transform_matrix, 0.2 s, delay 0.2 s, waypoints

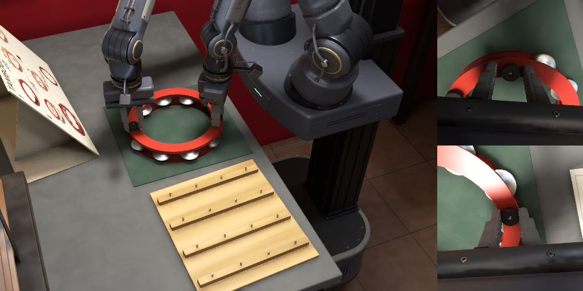R 499 41 856, 0 0 -100, 98 -20 0, 23. L 299 89 857, 0 0 -100, 54 84 0, 35. Camera 681 1041 1766, -27 -66 -70, -93 37 0
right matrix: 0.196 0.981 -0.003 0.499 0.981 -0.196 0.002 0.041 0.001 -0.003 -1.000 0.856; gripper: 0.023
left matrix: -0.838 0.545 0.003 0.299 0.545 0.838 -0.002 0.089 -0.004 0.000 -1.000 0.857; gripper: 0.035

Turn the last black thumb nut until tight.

right matrix: 0.199 0.980 -0.007 0.499 0.980 -0.199 -0.001 0.041 -0.002 -0.006 -1.000 0.856; gripper: 0.000
left matrix: -0.838 0.545 0.003 0.300 0.545 0.838 -0.002 0.089 -0.003 0.000 -1.000 0.857; gripper: 0.000
